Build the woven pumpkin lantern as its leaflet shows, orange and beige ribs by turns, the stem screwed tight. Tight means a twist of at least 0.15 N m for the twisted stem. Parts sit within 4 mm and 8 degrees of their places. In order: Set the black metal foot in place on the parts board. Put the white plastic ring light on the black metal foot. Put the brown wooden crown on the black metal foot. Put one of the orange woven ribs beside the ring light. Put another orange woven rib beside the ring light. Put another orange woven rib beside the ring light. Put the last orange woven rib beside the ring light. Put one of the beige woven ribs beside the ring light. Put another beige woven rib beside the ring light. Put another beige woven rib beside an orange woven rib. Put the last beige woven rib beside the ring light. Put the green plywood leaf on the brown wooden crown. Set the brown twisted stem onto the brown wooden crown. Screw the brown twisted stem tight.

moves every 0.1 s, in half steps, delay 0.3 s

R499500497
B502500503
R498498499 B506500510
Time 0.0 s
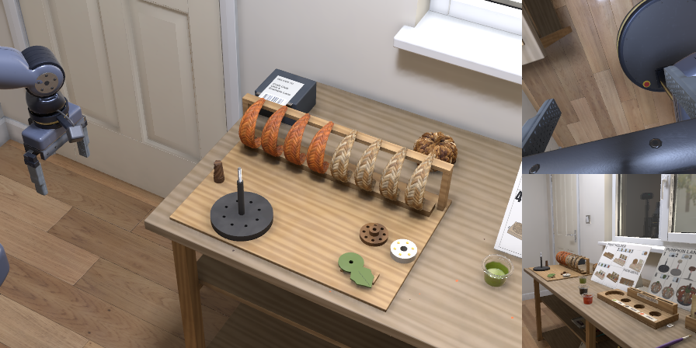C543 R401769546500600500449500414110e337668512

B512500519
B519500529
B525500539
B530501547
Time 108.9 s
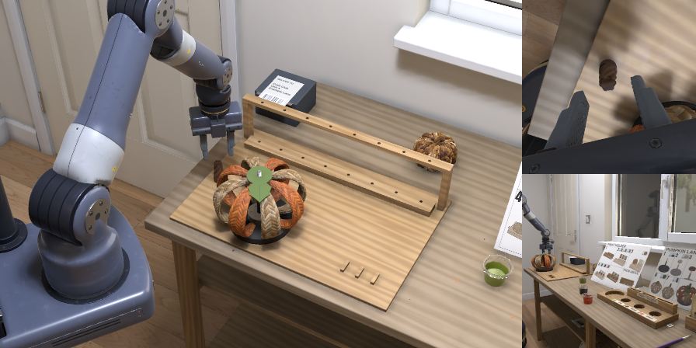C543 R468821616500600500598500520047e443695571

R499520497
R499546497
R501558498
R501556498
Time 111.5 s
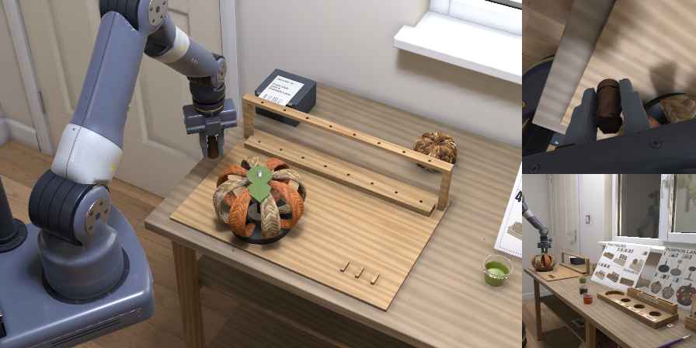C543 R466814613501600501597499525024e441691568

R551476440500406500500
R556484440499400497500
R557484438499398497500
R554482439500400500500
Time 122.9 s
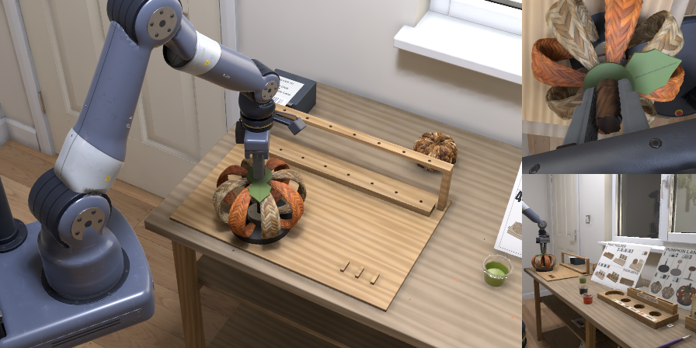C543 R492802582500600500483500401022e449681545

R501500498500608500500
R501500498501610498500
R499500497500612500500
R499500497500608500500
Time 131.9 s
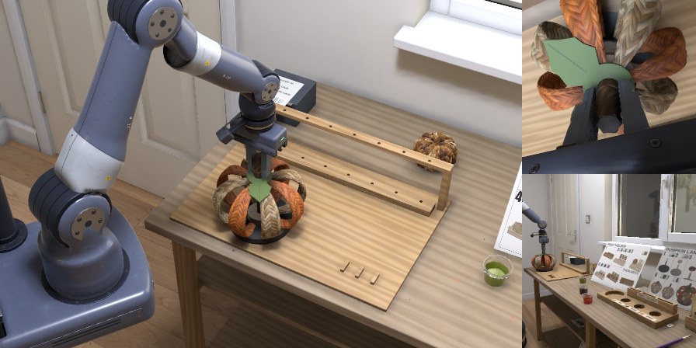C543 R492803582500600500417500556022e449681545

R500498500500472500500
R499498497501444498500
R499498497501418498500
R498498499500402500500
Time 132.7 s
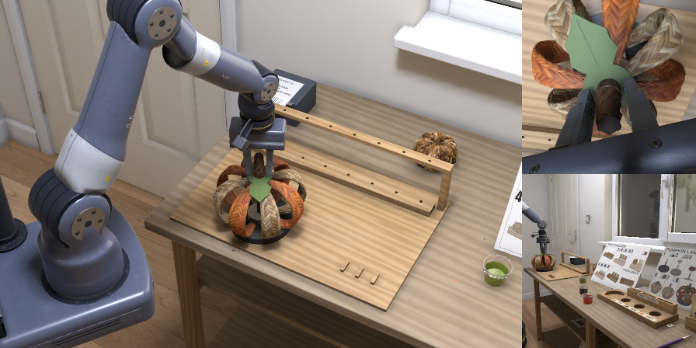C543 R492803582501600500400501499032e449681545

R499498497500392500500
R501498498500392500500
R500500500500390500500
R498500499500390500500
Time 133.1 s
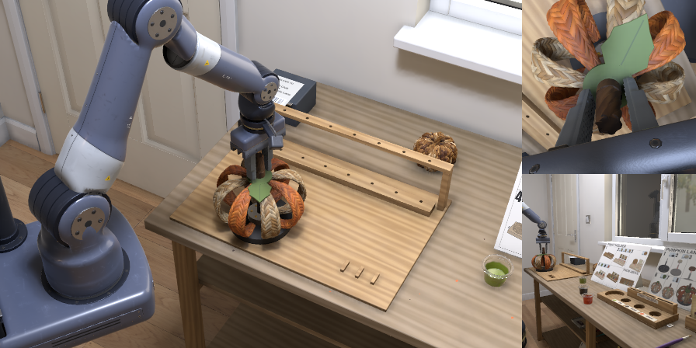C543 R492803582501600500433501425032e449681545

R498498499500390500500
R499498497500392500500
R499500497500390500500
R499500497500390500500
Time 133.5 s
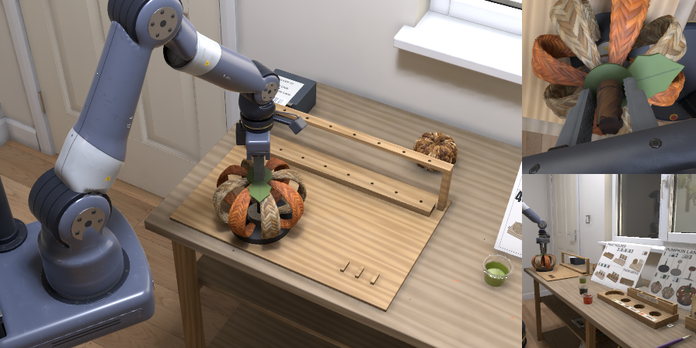C543 R492803582500600501511500401032e449681545

R501498498500392500500
R501498498500390500500
R499500497500392500500
R498500499500392500500
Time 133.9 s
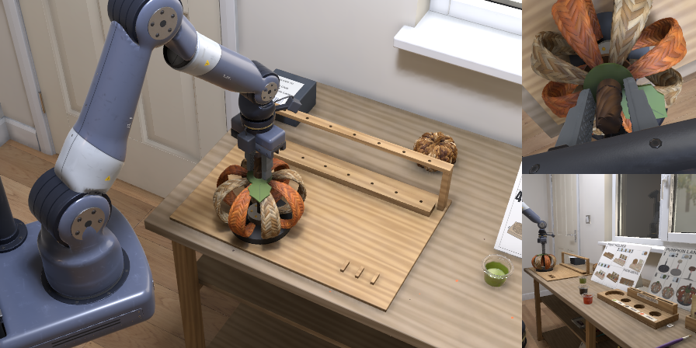C543 R492803582500600500580500440032e449681545

R498498499500388500500
R501498498501392498500
R501498498501392498500
R499498497500390500500
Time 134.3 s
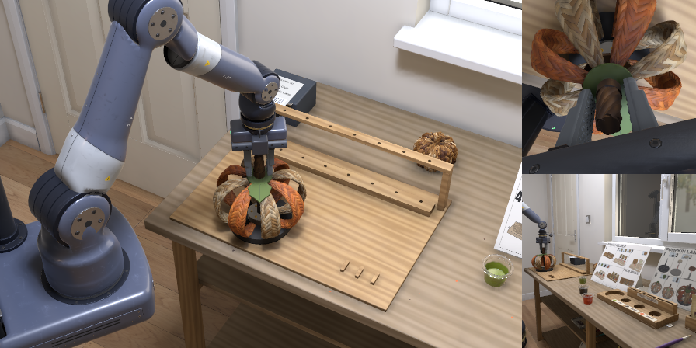C543 R492803582500600500598500520032e449682545

R498498499500392500500
R499500497500394500500
R499500497500408500500
R501500498500430500500
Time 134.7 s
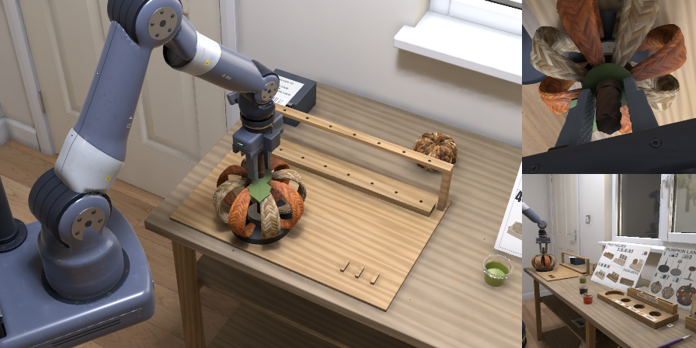C543 R492803582500600500552500586032e449681545

R500498500500460500500
hold
R499498497
hold
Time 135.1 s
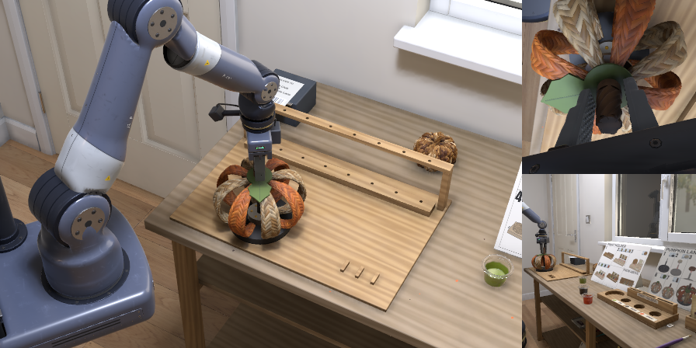C543 R492803582500600500486500599032e449681545

hold
hold
R498500499500500500483
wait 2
R501498498
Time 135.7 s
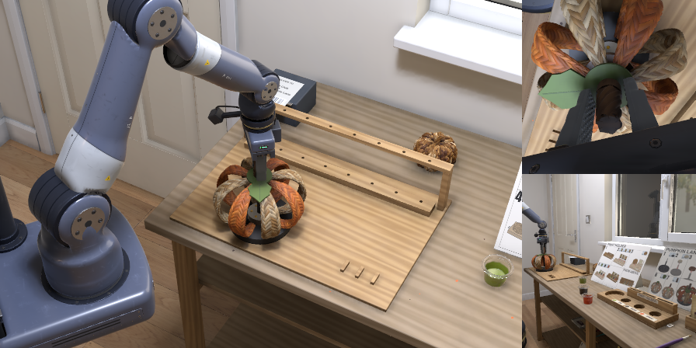C543 R492803582500600500480500598032e449681545

hold
hold
R501498498500516500490
R501498498501542498500
R501498498501570498500
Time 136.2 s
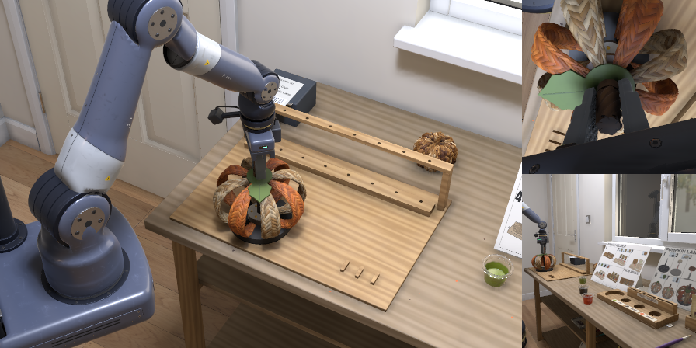C543 R492803582500600500480500598023e449681545

R501498498500592500500
R501498498500606500500
R501498498500608500500
R501498498500608500500
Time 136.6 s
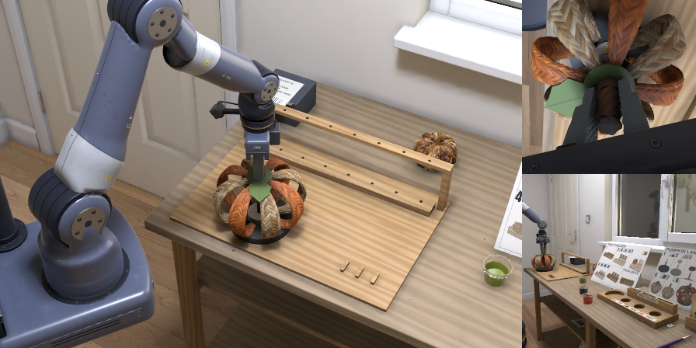C543 R492803582501600500510500599022e449681545

R501498498500608500500
R499498497500612500500
R499498497500612500500
R499498497500610500500
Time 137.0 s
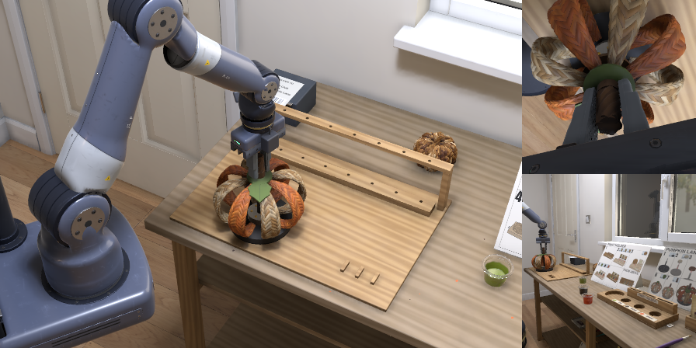C543 R492803582500600500579500562022e449682545

R499498497500610500500
R499498497500608500500
R499498497500608500500
R499498497500610500500
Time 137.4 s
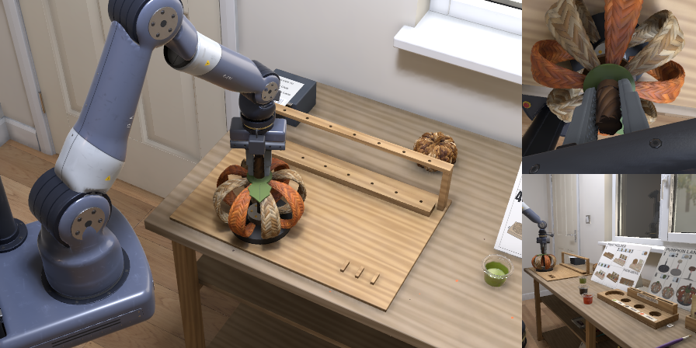C543 R492803582500600500598500482022e449682545

R499498497500610500500
R498498499500610500500
R498498499500610500500
R498498499500608500500
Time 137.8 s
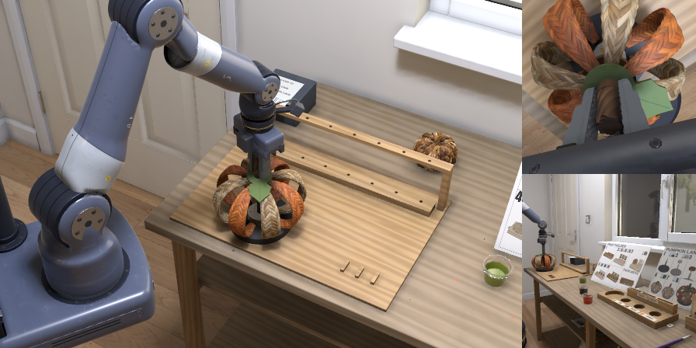C543 R492803582500600500554500416022e449681545

R498498499500610500500
R498498499500608500500
R498498499500608500500
R498498499500610500500
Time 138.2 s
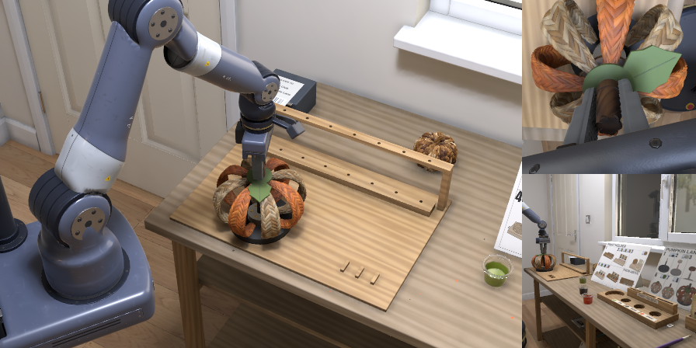C543 R492803582500600501473501404022e449681545

R500498500500610500500
R500498500500610500500
R500498500500608500500
R500498500500600500500
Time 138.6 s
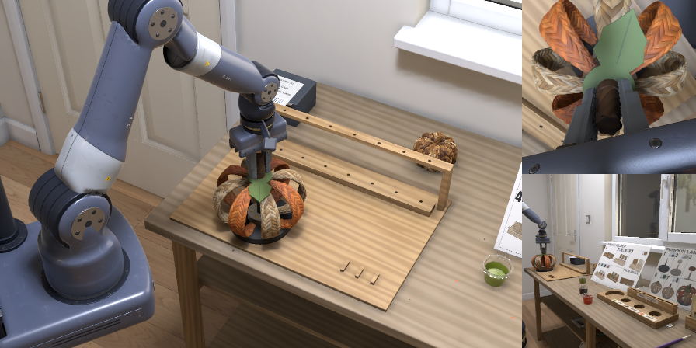C543 R492803582501600501411501454022e449681545

R500498500500582500500
R500498500500554500500
R500498500500524500500
hold
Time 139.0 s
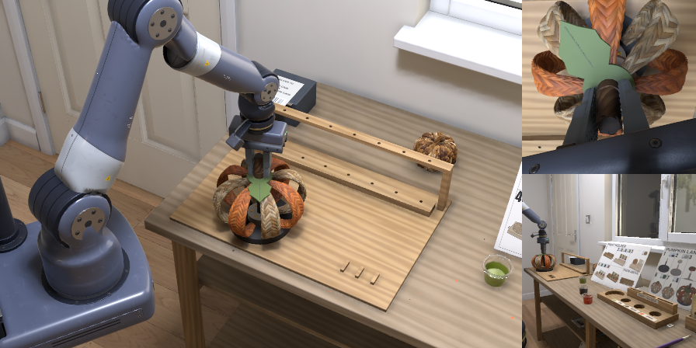C543 R492803582501600500406501533022e449681545

hold
R500498500500498500510
hold
hold
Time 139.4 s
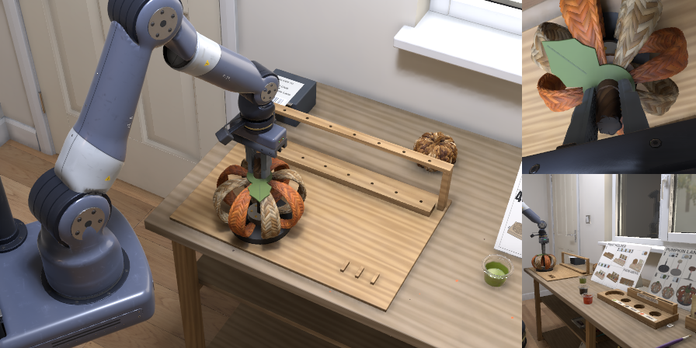C543 R492803582501600500417500556022e449681545

hold
R499500497500496500500
R499500497500472500500
R499498497500444500500
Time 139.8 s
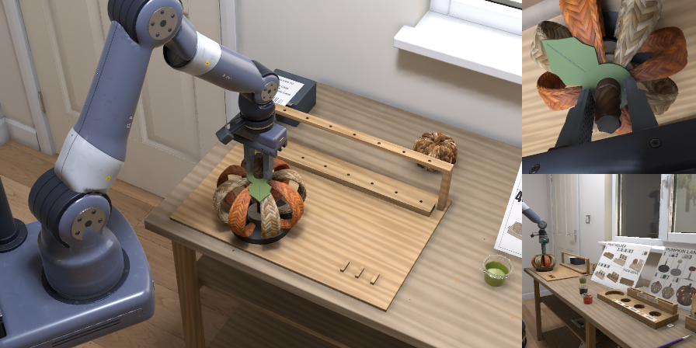C543 R492803582501600500417500555032e449681545

R499498497500416500500
R499498497500398500500
R499500497500392500500
R500500500500390500500
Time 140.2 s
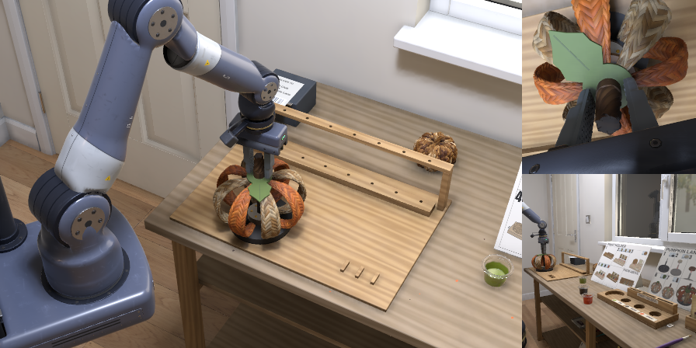C543 R492803582501600500407501536032e449681545

R500498500500390500500
R499498497500390500500
R499498497500390500500
R499500497499392502500
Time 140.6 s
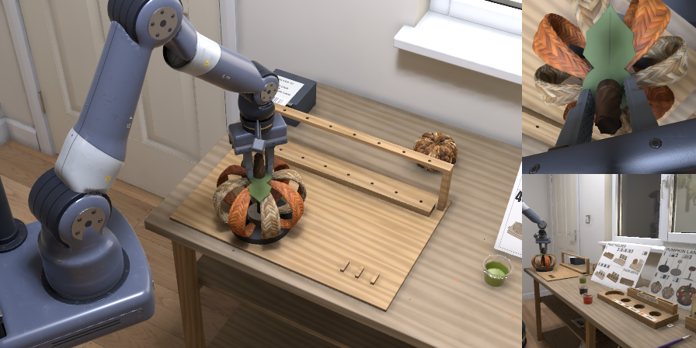C543 R492803582501600500409501458032e449681545

R498500499499388502500
R500498500500390500500
R501498498500388500500
R499498497500390500500
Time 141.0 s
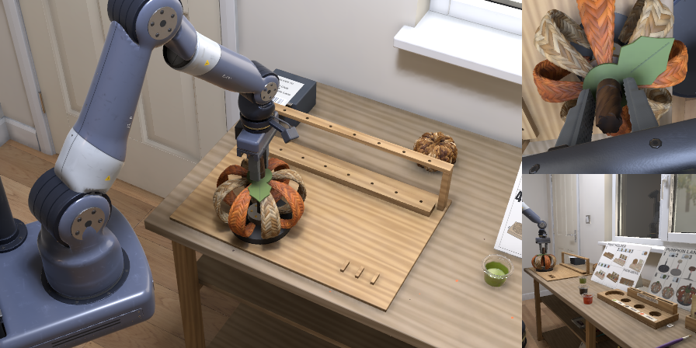C543 R492803582500600500471500404032e449682545

R499500497500392500500
R499500497500390500500
R499500497500388500500
R499498497500388500500
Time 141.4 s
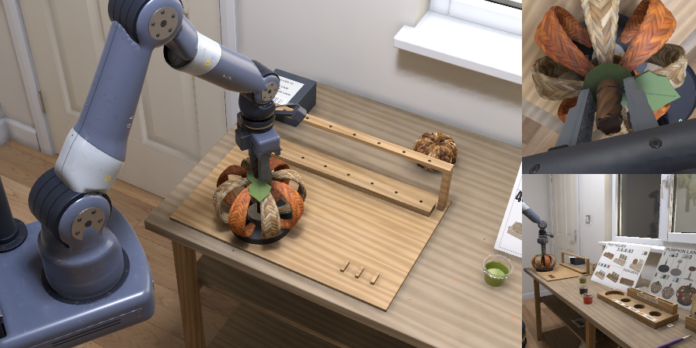C543 R492803582500600500552500415032e449682545

R500498500500392500500
R500498500500388500500
R499498497500390500500
R499498497500392500500
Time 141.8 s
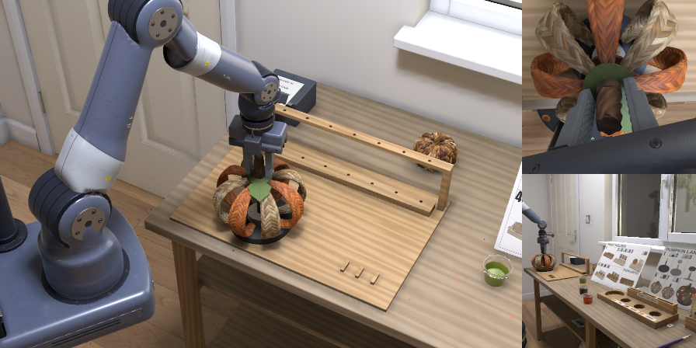C543 R492803582501600500598499481032e449681545

R499500497500408500500
R500500500500428500500
R499498497500460500500
R499498497
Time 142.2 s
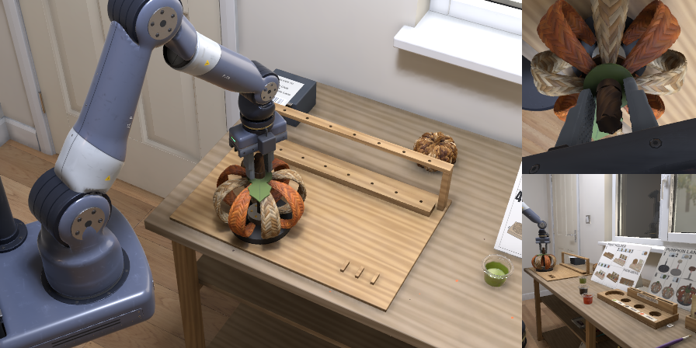C543 R492803582501600500580499560032e449681545

hold
R500500500500500500500
R500500500500500500468
hold
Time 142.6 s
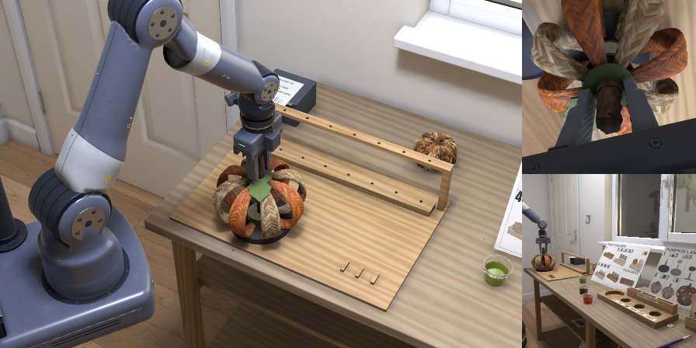C543 R492803582500600500555500583032e449681545

R499498497
hold
R501498498500504500500
R501498498500528500500
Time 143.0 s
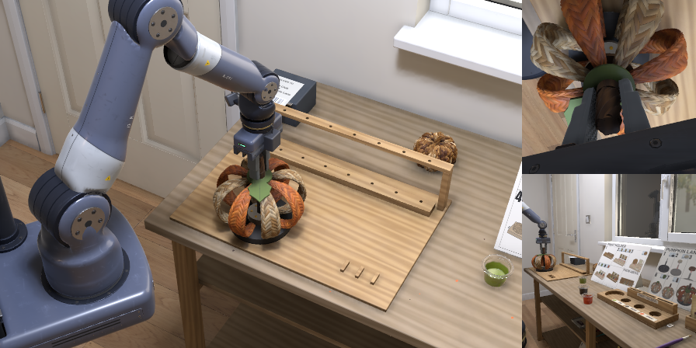C543 R492803582500600500555500583023e449682545

R501498498501558498500
R499498497501586498500
R499498497500604500500
R499498497500612500500
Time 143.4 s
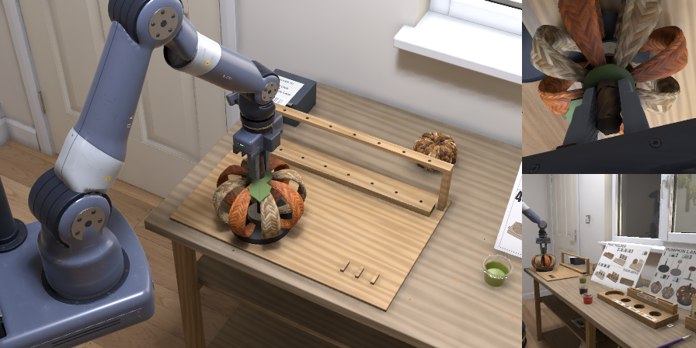C543 R492803582500600500562500578022e449682545

R499498497500616500500
R499498497500614500500
R499498497500612500500
R499498497500614500500
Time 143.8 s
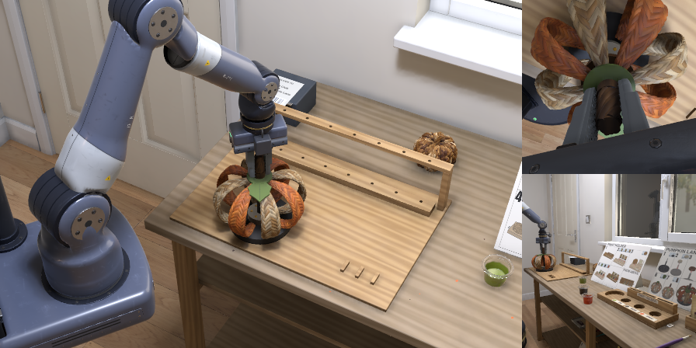C543 R492803582500600500599500515022e449682545

R499498497500614500500
R498498499500614500500
R498498499500614500500
R498498499500616500500
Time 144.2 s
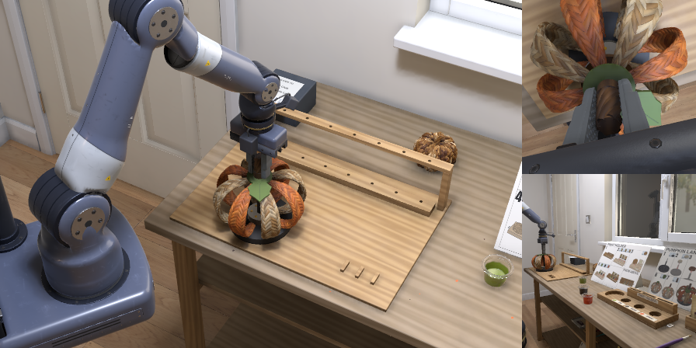C543 R492803582500600500576500435022e449682545

R499498497500616500500
R499498497500614500500
R498498499500612500500
R498498499500612500500
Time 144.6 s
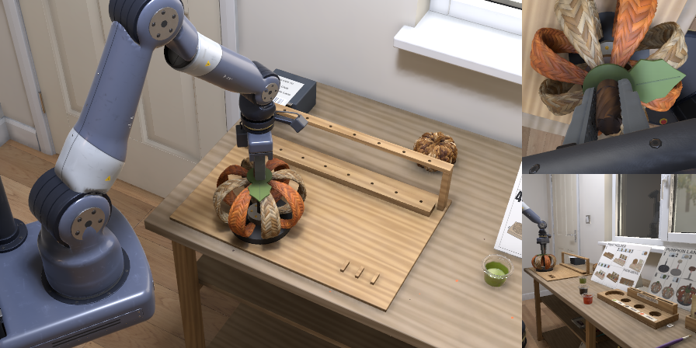C543 R492803582500600500499500400022e449682545

R498498499500610500500
R500498500500596500500
R500498500500576500500
R501498498500544500500
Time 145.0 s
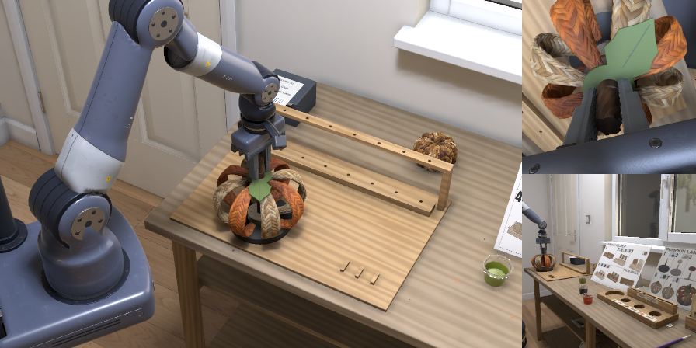C543 R492803582500600501424501435022e449682545

R499498497500516500500
hold
hold
hold
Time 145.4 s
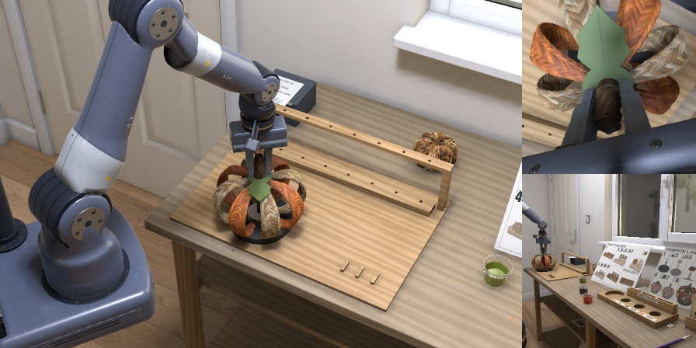C543 R492803582500600500401500484024e449682545

hold
R499498497
hold
hold
R499498497500500500521
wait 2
R499498497
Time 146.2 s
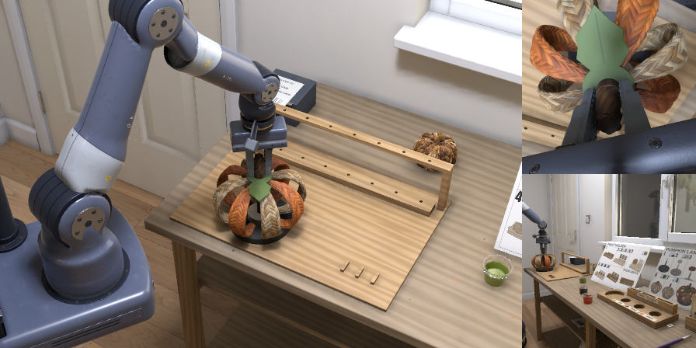C543 R492803582500600500401500485024e449682545

hold
hold
R499488497
R499470497
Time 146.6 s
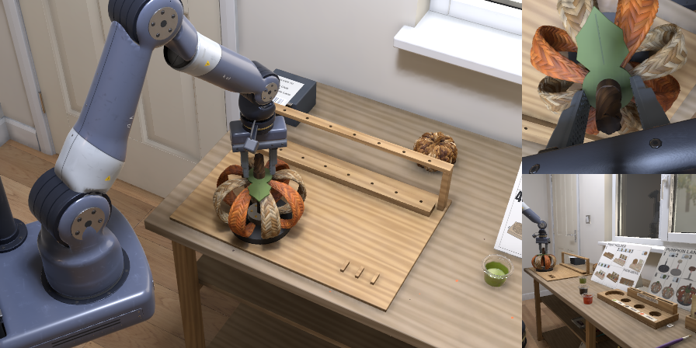C543 R492803582500600500401500485045e449682545

R499450497
R495436496
R486430487
R471430476
